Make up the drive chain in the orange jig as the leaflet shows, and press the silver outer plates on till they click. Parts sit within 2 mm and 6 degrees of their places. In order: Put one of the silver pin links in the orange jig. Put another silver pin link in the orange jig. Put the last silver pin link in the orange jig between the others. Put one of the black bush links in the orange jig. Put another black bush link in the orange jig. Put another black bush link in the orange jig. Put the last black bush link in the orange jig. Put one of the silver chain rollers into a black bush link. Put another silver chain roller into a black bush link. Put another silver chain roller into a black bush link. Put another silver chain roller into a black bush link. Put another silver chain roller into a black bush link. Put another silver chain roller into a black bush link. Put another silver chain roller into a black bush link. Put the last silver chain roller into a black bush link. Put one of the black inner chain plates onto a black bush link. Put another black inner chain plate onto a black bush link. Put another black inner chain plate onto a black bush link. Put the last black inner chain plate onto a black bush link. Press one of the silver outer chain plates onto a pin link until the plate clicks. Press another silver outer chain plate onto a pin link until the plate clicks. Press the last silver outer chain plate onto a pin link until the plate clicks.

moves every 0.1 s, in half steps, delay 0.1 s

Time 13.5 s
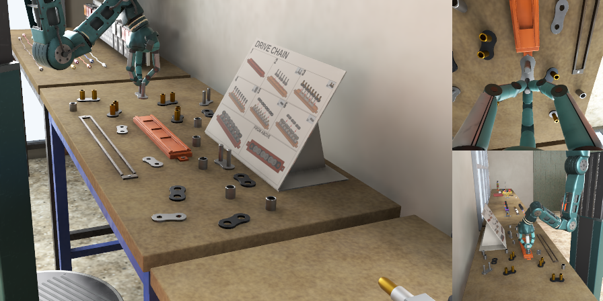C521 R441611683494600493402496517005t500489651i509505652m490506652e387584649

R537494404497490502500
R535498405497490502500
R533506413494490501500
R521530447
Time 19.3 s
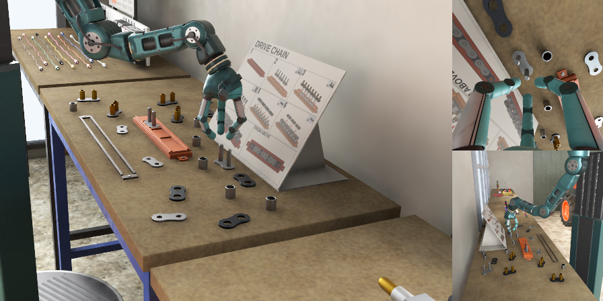C521 R501619594500600501413499549030t500477652i520511652m480511652e424570625

hold
R500500500
hold
R500502500t500502500i498499500m502499500
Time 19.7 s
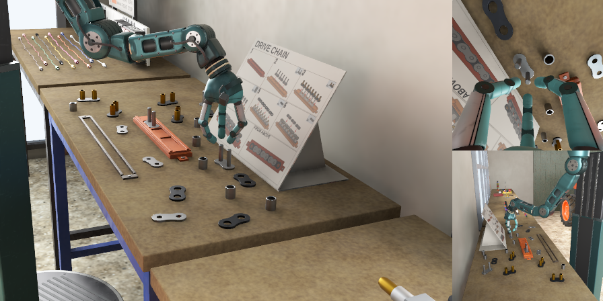C521 R502621594500600500413500549030t500477652i520511652m480511652e425570624

R500514500500502500500t500504500i496498500m504498500
R499528498t500504500
R500528500t500504500i496498500m504498500
R500520500t500504500i496498500m504498500
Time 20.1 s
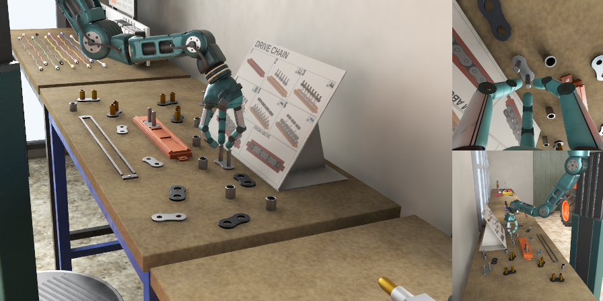C521 R502625593500600501413500550022t500481652i517510652m483510652e424570624

R500510500t500504500i496498500m504498500
R498504501t500504500i496498500m504498500
Rt500504500i496498500m504498500
R500500500t500504500i496498500m504498500
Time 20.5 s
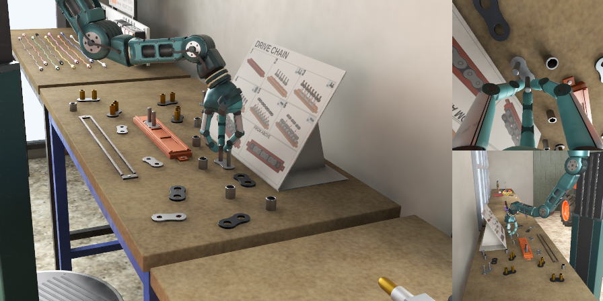C521 R502627593500600500413500550012t500486652i512507652m488507652e424570625

Rt500502500i496498500m504497500
Rt500499500i500500499m505497500
R500500500498500501500t500507497i491495495m508495495
Rt500514493i483490489m516491489
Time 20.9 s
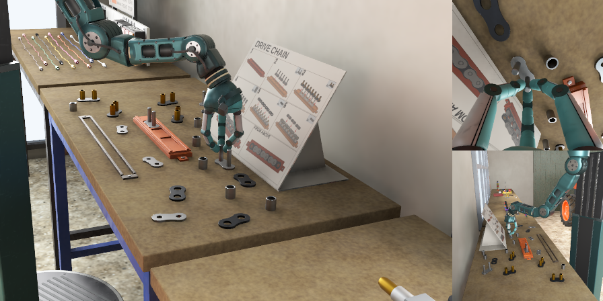C521 R502627593500600500413500550009t500486653i511507653m491505653e424570625

Rt500515493i482489489m515491489
R500498500i483490489
R500490500t500513493
R500478500
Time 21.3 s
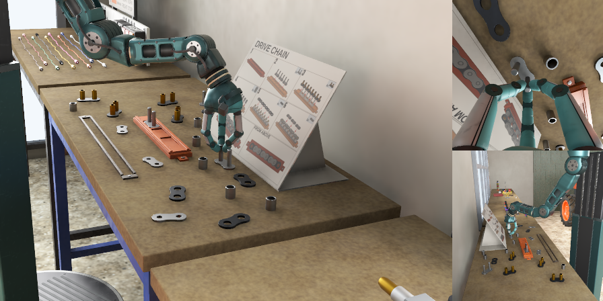C521 R502627593500600500413500550005t500488652i510506652m492505652e424570625

R500466500
R500460500
R500472500t500514492i483489488m515491489
Rt500516490i480488486m518490487
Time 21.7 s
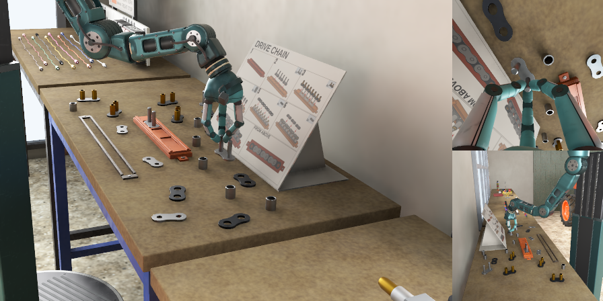C521 R502620593500600500413500550005t500488652i510506652m492505652e425570625

Rt500518489i478486484m520488485
Rt500519489i478486484
R497496502i478486484
R489486509499502498500i478486484
